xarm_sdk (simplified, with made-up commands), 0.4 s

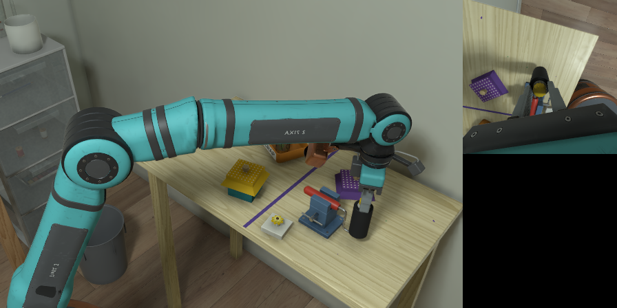R 804 -312 140, 0 0 -100, -77 -64 -1, 31. Camera 120 -799 902, 43 65 -62, 83 -56 -1
arm.set_servo_cartesian([803.8, -311.9, 140.3, -179.7, -0.1, -50.0])
arm.set_gripper_position(243)

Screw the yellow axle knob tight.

arm.set_servo_cartesian([803.9, -311.4, 140.0, -180.3, -0.2, -62.6])
arm.set_gripper_position(111)
